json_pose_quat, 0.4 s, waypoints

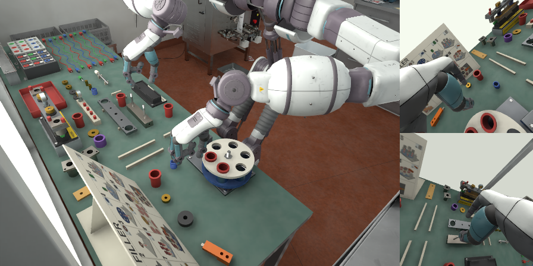R 661 -1 225, 0 0 -100, 94 -34 0, 27, tips 21 25 153, 22 92 155, 9 54 93. L 696 323 135, -1 1 -100, -97 23 1, 28, tips 22 -24 153, 22 -91 155, 9 -54 89. Base. Camera 1019 753 710, -48 -57 -67, -78 62 3
{"right": {"position": [0.661, -0.001, 0.225], "rotation": [0.000, 0.818, 0.575, -0.001], "gripper": 0.027, "thumb": [0.021, 0.025, 0.153], "index": [0.022, 0.092, 0.155], "middle": [0.009, 0.054, 0.093]}, "left": {"position": [0.696, 0.323, 0.135], "rotation": [0.002, 0.621, -0.784, -0.006], "gripper": 0.028, "thumb": [0.022, -0.024, 0.153], "index": [0.022, -0.091, 0.155], "middle": [0.009, -0.054, 0.089]}, "base": [0.000, 0.000, 0.000]}

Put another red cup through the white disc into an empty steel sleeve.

{"right": {"position": [0.659, -0.001, 0.226], "rotation": [0.000, 0.818, 0.575, 0.000], "gripper": 0.028, "thumb": [0.022, 0.025, 0.153]}, "left": {"position": [0.768, 0.268, 0.122], "rotation": [-0.001, 0.534, -0.845, -0.001], "middle": [0.009, -0.054, 0.093]}}
